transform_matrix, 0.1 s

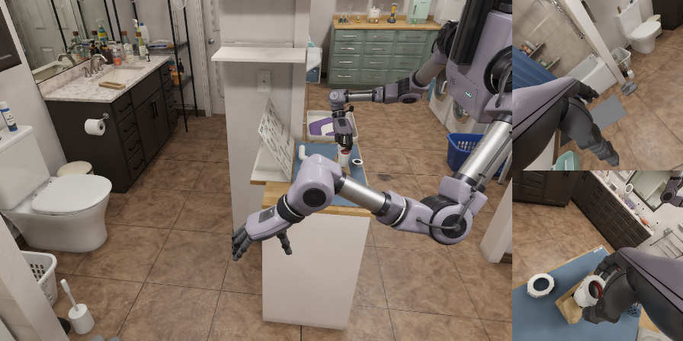R 314 -479 134, 1 1 -100, -35 94 0, 62, tips 15 8 124, 24 85 125, 5 84 125, -11 40 66, -27 38 59. L 593 425 331, 0 0 -100, -100 0 0, 96, tips 15 12 123, 26 -105 124, 5 -106 125, -16 -106 122, -40 -102 103. Base. Camera 522 996 919, 12 -83 -54, -99 -14 -2
right matrix: -0.936 -0.352 0.006 0.314 -0.352 0.936 0.005 -0.479 -0.008 0.003 -1.000 0.134; gripper: 0.062; thumb: 0.015 0.008 0.124; index: 0.024 0.085 0.125; middle: 0.005 0.084 0.125; ring: -0.011 0.040 0.066; little: -0.027 0.038 0.059
left matrix: 0.000 -1.000 0.000 0.593 -1.000 0.000 0.002 0.425 -0.002 0.000 -1.000 0.331; gripper: 0.096; thumb: 0.015 0.012 0.123; index: 0.026 -0.105 0.124; middle: 0.005 -0.106 0.125; ring: -0.016 -0.106 0.122; little: -0.040 -0.102 0.103
base: 0.000 0.000 0.000

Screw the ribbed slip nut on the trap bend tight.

right matrix: -0.935 -0.355 -0.002 0.313 -0.355 0.935 0.000 -0.479 0.002 0.000 -1.000 0.134; gripper: 0.061; thumb: 0.015 0.009 0.124; little: -0.027 0.038 0.060
left matrix: 0.000 -1.000 0.000 0.593 -1.000 0.000 0.000 0.425 0.000 0.000 -1.000 0.331
